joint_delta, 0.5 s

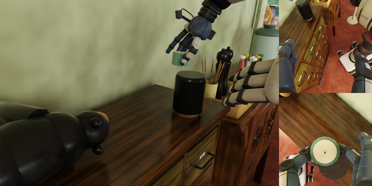R joints 156 -9 -66 104 55 -69 8, 425 -502 215, 47 1 -88, 3 -100 1, 46, tips 0 -33 145, 23 78 145, 0 30 146, -23 80 144. L joints 142 33 58 93 -1 -69 0, 418 19 260, -27 -73 -63, -83 51 -23, 126, tips 0 76 145, 23 -74 147, 0 -74 147, -23 -74 147. Torso joints 328. Camera 693 370 420, -14 -93 -35, -99 13 4

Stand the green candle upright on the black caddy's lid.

R510513433544492478422485t500533488i500500500m500451473r500500500 L501500500502500501501500
